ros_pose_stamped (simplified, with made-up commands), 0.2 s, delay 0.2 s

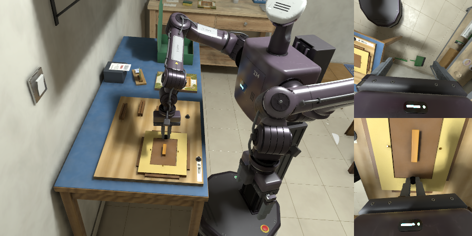R 456 -46 48, 0 0 -100, 98 -19 0, 13. L 361 454 260, 0 0 -100, 0 100 0, 110. Base. Camera 711 820 874, -25 -74 -63, -96 28 6
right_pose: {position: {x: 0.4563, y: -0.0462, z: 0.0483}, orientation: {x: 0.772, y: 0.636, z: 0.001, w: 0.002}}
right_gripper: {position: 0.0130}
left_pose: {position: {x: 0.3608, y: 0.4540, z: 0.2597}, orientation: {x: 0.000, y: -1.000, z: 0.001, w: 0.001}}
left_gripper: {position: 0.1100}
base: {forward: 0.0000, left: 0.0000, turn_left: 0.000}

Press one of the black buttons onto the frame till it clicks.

right_pose: {position: {x: 0.4551, y: -0.0469, z: 0.0354}, orientation: {x: 0.772, y: 0.636, z: 0.001, w: 0.002}}
right_gripper: {position: 0.0000}
left_pose: {position: {x: 0.3601, y: 0.4542, z: 0.2598}, orientation: {x: 0.000, y: -1.000, z: 0.001, w: 0.001}}
